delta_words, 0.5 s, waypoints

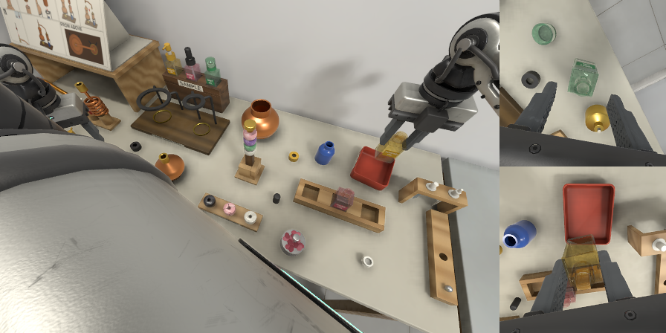R 319 345 289, 1 100 1, 95 0 -32, 36. L -412 398 326, 0 100 1, -92 0 -40, 59. Base. Head 37 57. Camera 502, 0 84 54, 100 0 0

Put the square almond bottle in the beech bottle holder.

R left 117 up 1 near 41 cw 2 tipleft 1 close 6 L away 1 B500500500 E496500
